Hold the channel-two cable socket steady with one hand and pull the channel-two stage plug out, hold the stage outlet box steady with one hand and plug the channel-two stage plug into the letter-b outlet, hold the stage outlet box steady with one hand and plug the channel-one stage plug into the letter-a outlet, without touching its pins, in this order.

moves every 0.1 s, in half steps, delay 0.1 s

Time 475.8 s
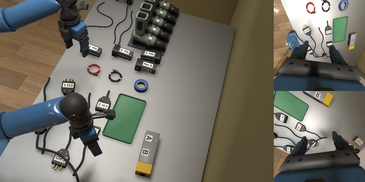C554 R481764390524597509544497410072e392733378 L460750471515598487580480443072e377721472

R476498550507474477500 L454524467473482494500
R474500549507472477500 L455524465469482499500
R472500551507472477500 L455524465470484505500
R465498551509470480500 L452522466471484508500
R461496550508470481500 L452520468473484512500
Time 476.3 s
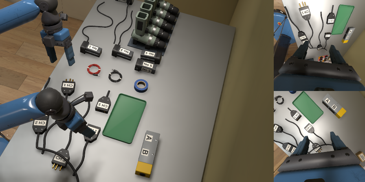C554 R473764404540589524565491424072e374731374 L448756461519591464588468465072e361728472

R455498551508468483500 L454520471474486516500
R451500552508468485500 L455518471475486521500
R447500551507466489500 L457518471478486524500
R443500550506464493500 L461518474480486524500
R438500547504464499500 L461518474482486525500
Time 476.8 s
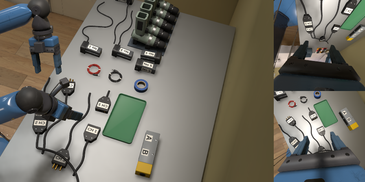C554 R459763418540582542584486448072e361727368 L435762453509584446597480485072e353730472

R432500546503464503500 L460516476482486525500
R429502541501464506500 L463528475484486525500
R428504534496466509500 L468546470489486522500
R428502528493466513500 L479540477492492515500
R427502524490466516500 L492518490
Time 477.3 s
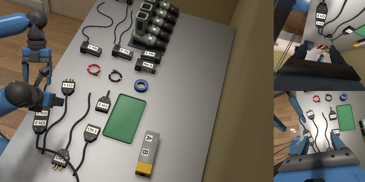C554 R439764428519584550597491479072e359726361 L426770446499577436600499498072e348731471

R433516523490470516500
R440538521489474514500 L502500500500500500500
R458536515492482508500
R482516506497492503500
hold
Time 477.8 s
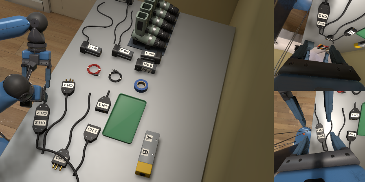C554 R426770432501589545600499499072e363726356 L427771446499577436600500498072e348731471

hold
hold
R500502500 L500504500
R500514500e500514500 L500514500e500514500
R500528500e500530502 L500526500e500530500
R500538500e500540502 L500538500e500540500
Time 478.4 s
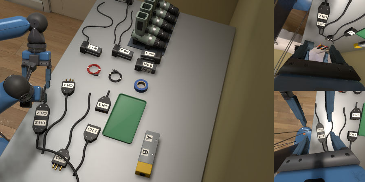C554 R426772432501589545600500499072e363729356 L426773446499577436600500498072e348735471

R500546500e500542500 L500548500e498542500
R500550500e500542500 L500550500e498542500
R500548500e500540500 L500546502e498542500
R500542500e500540500 L500542502e500540500
R500538500e500540500 L500540500e500540500
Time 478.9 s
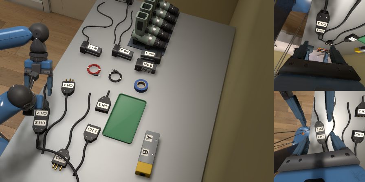C554 R426785432501589546600500499072e363741356 L427786446499577436600500498072e348746471

R500538500e500540500 L500538500e500540500
R500538500e500540500 L500538500e500540500
R500536500e500540500 L500536500e498540500
R500536500e500540500 L500538500e498540500
R500540500e500540500 L498540500e498540500
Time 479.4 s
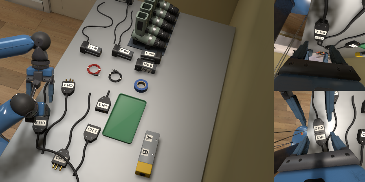C554 R426796432501589546600500499072e363752356 L427797446499577436600500498072e348757471

R498540500e500540500 L498540500e498540500
R498534500e500540500 L500534500e500540500
R500524498e501538502 L500522500e502538500
L500510500
hold
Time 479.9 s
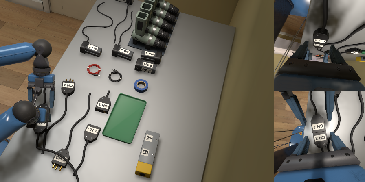C554 R426805432501589545600500499072e363761356 L426806446499577436600500498072e348767471

hold
hold
hold
R499516504 L501514494500498500500
R499530506500500502500 L500528490
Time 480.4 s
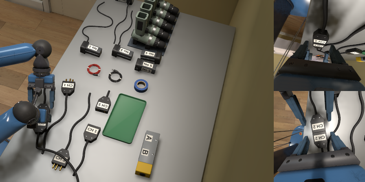C554 R426806433501589546600500499072e363761356 L427807445500577436600500499072e348766471

R499534506 L498534489
R501532506 L500532492
R499522504 L499522494
R500510502 L499510496
L499504498
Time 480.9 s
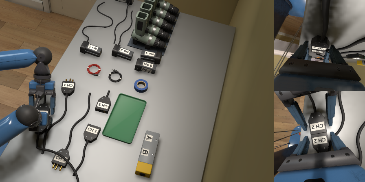C554 R426813434500589545600501499072e364761356 L426814443500577436600500499072e347766470

hold
hold
R500502500500500500460 L502500500500500500460
R500502500500500500460 L500500500500500500460
R500500500500500500460 L500500500500500500460
hold
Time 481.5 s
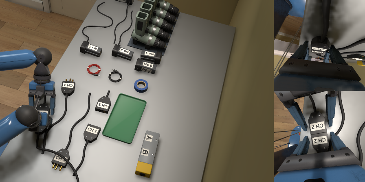C554 R426813434500589545600500499058e364761356 L426814443500577436600500499071e347767470

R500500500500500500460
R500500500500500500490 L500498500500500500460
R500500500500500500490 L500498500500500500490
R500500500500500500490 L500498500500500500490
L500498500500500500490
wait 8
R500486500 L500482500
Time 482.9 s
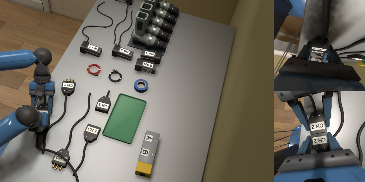C554 R426813434500589546600500499054e364761356 L426814443500577436600500499055e348766470

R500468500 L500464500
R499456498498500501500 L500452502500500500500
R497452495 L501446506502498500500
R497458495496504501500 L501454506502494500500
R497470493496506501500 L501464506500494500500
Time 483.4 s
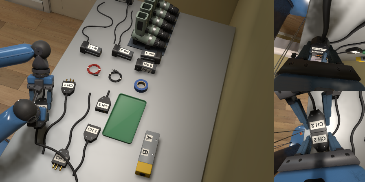C554 R426802433501590544600500498055e365762356 L426802444500578437600500501055e348766470

R497484493498498501500 L503478507500502500500
R500498492498492501500 L506490508502506500500
R496504489496498501500 L502498509502500500500
R495504488496506501500 L500498508500492498500
R495504488496500501500 L502498509502498499500
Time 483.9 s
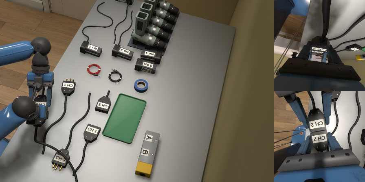C554 R426800433501590544600500498054e365762357 L426800444500578437600500500055e348766470

R497502487496494501500 L504496509502506500500
R497504487496498501500 L504498509502500500500
R495504485496506501500 L502500511502492499500
R496504483496500501500 L502498511502498499500
R498502481496492501500 L504498511502504500500
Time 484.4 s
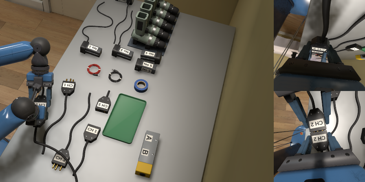C554 R426800432501589545600500499054e364761357 L426800443500578437600500499055e348766470

R497502477496500501500 L502498511502500500500
R494502472496508501500 L500498510500492500500
R495498468498504501500 L500498510500494500500
R500494467498500500500 L501502513502500500500
R501492471498498500500 L502514511
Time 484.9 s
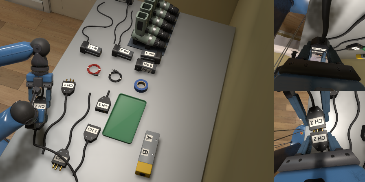C554 R426800427501589545600501498054e359760358 L426800443499577436600500500054e348766470

R500488484 L500530502500500500500
L499542498
R500498498 L500550498
L500544500
L500532500
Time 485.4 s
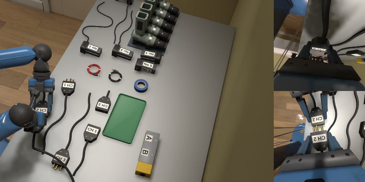C554 R426798425500589545600500499054e358760359 L426811443499576436600501500055e348766470

L500520500
L498510500
hold
hold
hold
L500500500500502500515
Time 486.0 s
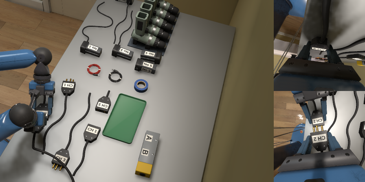C554 R426798425500589545600500499054e358760359 L426814443500577436600500500055e347767470

hold
hold
hold
hold
hold
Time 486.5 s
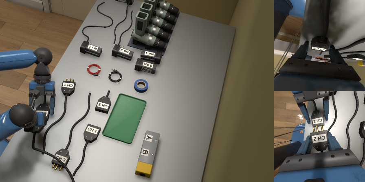C554 R426798425500589545600500499054e358760359 L426814443499577436600500499070e348766470

R504476501502500499500 L503476505498498500500
R510438502503502497500 L505438512496496499500
R527426506505506489500 L513426507490492498464
R554442515507512479500 L523444489479488495500
R569462520510518476500 L530462476470484495500
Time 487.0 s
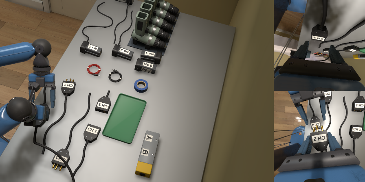C554 R433785426510587548599492493054e361761361 L429801444505571429600498505070e348766471

R575470522510520474500 L533468473468482497500
R575474520508522473500 L533470475469480499500
R575474520508524475500 L532470479469480499500
R577474520507526477500 L529470480469482499500
R581472521507528479500 L529470482469482501500
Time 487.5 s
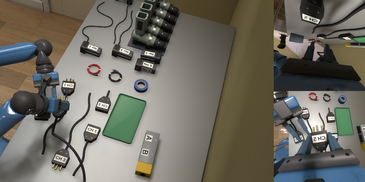C554 R454778433540577550591471471054e368764363 L438792437520547414597501523034e348766472

R585470524506530483500 L528470484469482503500
R589470525503532486500 L530470486468482505500
R591470525500534492500 L529470490468482507500
R587470525498534500500 L527468492468482507500
R581472523495532505500 L526470494470482507500
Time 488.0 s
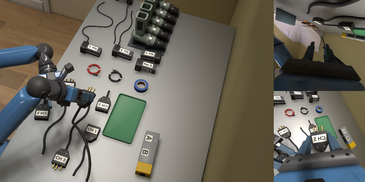C554 R478770440560571536575464445054e388768376 L446784434534521408592515537034e348766472

R575474522491532510500 L526472496470484507500
R569474522490532514500 L525472498469484509500
R561476521488530516500 L527472500469484509500
R557478518488528516500 L525472500469486511500
R554478517488526516500 L524474502469486511500
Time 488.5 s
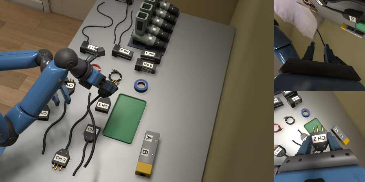C554 R497764446557581511561467428054e414763397 L454776433546498411583535543034e349766471

R540482514489520512500 L524476504471486512500
R517490506495510505500 L523476506470486514500
L523478507470486514500
L523480507470488514500
L523482507470488515500
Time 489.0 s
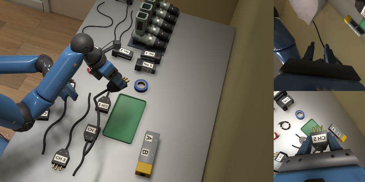C554 R502761447553585502555466424054e421758404 L461770435558480421572557539034e349766470

L524484510470488515500
L524486512470488515500
L523486514470490515500
L522488513470490515500
L522490513469490517500
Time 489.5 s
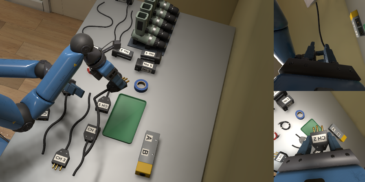C554 R502761447553585502556466424054e421759404 L467766439570469436559577526034e349766470

L522492511471490518500
L522494513471492518500
L521496515469492517500
L520498513469492517500
L520498513471492518500
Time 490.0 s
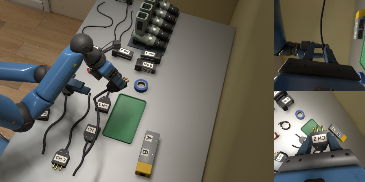C554 R502761447553585502556466424054e421759404 L473765442580465451543590505034e349766469

L520500513471492518500
L518502512471492520500
L518504512471494520500
L529500507471494518500
L549494499474494516500
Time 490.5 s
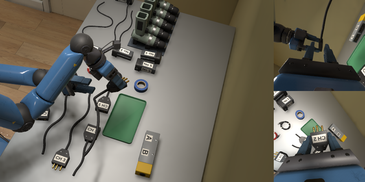C554 R502761447553585502556466424054e421759404 L480766445589469466526595481034e350766468

L546492495483496512500
L524496495
hold
hold
hold
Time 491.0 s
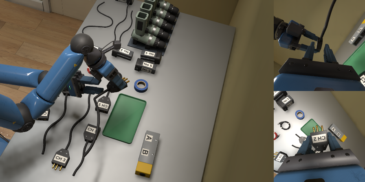C554 R502761447553585502556467424054e421759404 L486765445591471470522594474034e355765467

hold
L515496495
L531492491
L533490489
L529490490
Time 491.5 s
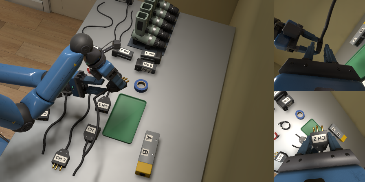C554 R502761447553585502556467424054e421759404 L491764443591471470522594474034e360763466

L527490490
L523490489
L516492493
L509496496
hold
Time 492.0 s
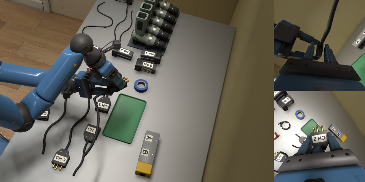C554 R502761447553585502556467424054e421759404 L497762441591471470522594474034e365761465

L500500500
L498500501500500500466
hold
L500500500
hold
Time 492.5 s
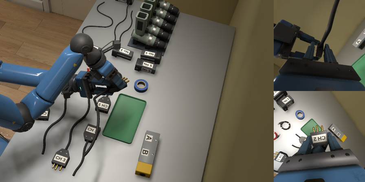C554 R502761447553585502556467424054e421759404 L497762441591471470521594474020e365761465

hold
hold
hold
hold
R500500500500500500516
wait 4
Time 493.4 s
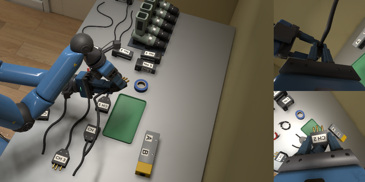C554 R502761447553585502556467424069e421758404 L497762441591471470522594474019e366761465

hold
R492478498500500500506
R478444497500498498500
R494428490499494494500
R536436478499490487500 L498498500
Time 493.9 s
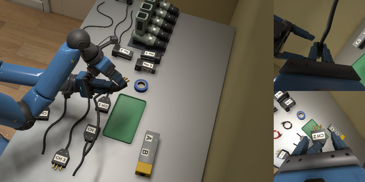C554 R500752446555583503557465425076e423757406 L497762441591471470522594474019e366761465

R571458467497486485500 L496498501501502502500
R585484461495484485500 L491498504503504507500
R584508456493484486500 L488496509504506509500
R574530456492484490500 L485496511506508510500
R564546455489484495500 L483496512506508510500
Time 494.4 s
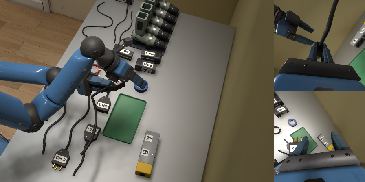C554 R521749436564576508562455436076e430756400 L494761443591478465514596477019e361763467

R558554454483482502500 L483496510504508509500
R548560454481480510500 L483496510504508511500
R537564455483482519500 L485496513505508512500
R524566458486484525500 L482496514507508514500
R515564462487486528500 L478496515508510516500
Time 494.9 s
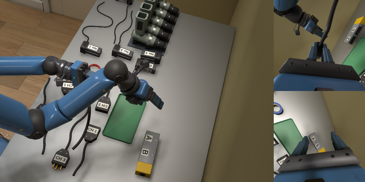C554 R534766424552585506577455455076e437754395 L489760446590490457502598481019e357764469

R510560465487488528500 L471494518510512519500
R506558466489488530500 L466496523511516523500
R501560467493488531500 L463496528512518526500
R501560469495490532500 L460494530512518527500
R499560469495490532500 L460494530512518527500
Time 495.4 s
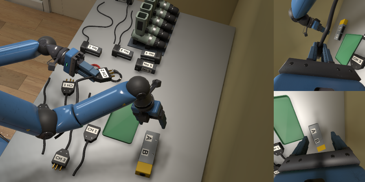C554 R535783415525597502592477468076e446747393 L480759453582515445478597494019e354765472

R497560469495490532500 L458494529514520528500
R496566472497492530500 L459494527514520528500
R495576478498494524500 L458492529512520527500
R495564485500496516500 L456490529512520527500
R497530493 L454490528514520526500
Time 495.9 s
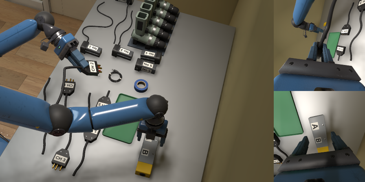C554 R535802408500600500597500475076e456738391 L468758461564542436453588511019e360763477

L454490528514520526500
L454490530514520528500
L454490530514520528500
L456490531512522527500
L466492523510518521500
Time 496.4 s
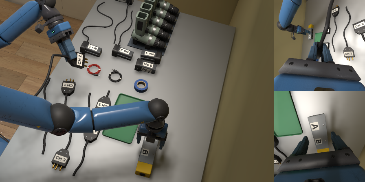C554 R535803408500600500597500475076e456738391 L455756470538565434436570532019e369758483

L483494510
L496496499501504502500
hold
hold
L498498500498500500500
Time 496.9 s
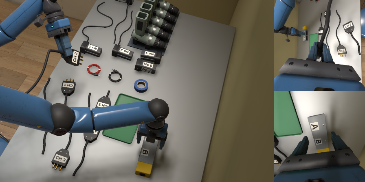C554 R535803408500600500597500475076e456738391 L453755471532568434435566536019e371757484

hold
hold
hold
hold
hold
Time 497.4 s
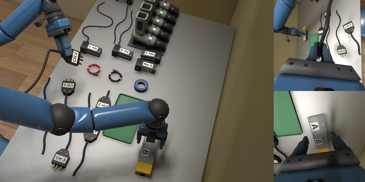C554 R535803408500600500597500475076e456738391 L453755471532567434435567536019e371757484

R500512500
R500524500
R500528500
R502526500
R500518500
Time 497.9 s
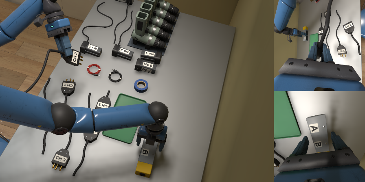C554 R535809408500600500597500475076e458737391 L453755471532567434435567536019e371757484

R500508500
hold
hold
R498500500500500500460
R498500500500500500460
R500500500500500500460
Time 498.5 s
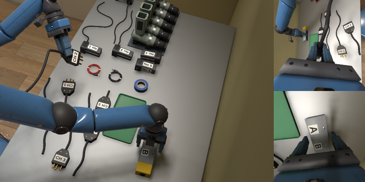C554 R535810408500600500597500475076e458737391 L453755471532567434435567536019e371757484

hold
R500498500500500500460
R498498500500500500490
R498498500500500500490
R498498500500500500490
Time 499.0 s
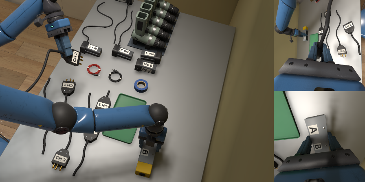C554 R535810408500600500597500475056e458737392 L453755471532567434435567536019e371757484

hold
hold
hold
R500498500
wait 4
R500496500
hold
hold
R498454501
R496414509500500498500
R485410529508498494500 L498498500
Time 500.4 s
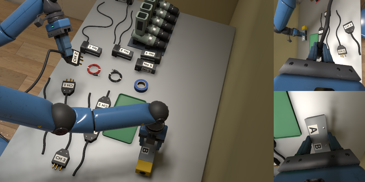C554 R535801409501600501597499475056e456739391 L453755471532567434435567536019e371757484

R471424553517494490500
R461436569524490487500
R456446580526486488500
R453456586529484492500
R451460585530484497500
